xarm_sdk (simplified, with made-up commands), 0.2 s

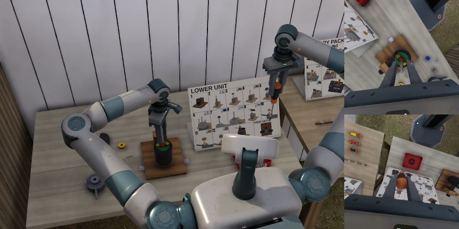R 521 -343 1201, 0 0 -100, -4 100 0, 29. L 567 127 1034, 1 0 -100, -82 58 -1, 33. Camera -557 356 2287, 69 -17 -70, -27 -96 -3
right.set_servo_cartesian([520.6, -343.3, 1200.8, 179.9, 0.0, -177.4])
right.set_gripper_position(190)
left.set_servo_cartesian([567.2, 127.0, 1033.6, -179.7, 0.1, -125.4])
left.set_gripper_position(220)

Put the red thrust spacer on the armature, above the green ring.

right.set_servo_cartesian([526.9, -278.0, 1200.8, 179.5, 0.0, -177.4])
right.set_gripper_position(1)
left.set_servo_cartesian([567.7, 126.9, 1078.8, -179.8, 0.1, -125.4])
